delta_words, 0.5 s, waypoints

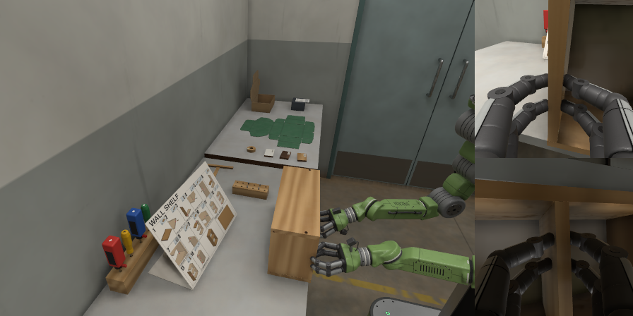R 293 842 860, -93 36 -3, 2 -2 -100, 8, tips 19 -5 141, 18 20 146, -18 17 146, -18 -9 144. L 257 802 664, -99 14 5, 5 -1 100, 9, tips 18 15 145, 18 -10 144, -18 -11 144, -18 14 145. Base. Camera 916, 0 51 86, 100 1 0

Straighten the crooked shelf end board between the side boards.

R right 4 down 8 away 9 tipaway 1 tipright 1 close 8t500525483i500448461m500450461r500542465 L left 5 up 4 near 13 ccw 1 close 9t500465478i500543464m500543464r500454465
